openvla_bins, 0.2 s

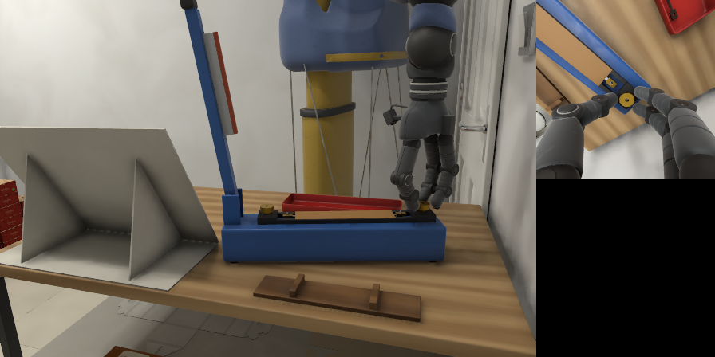R 278 35 752, 4 96 27, 83 -18 53, 26, tips 0 -25 177, 15 24 178, -15 23 178. Base. Camera 356, -4 -96 -27

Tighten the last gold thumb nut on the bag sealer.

129 128 127 125 59 109 43 128 128 128 128 128 128 128 128 128 128 128 128
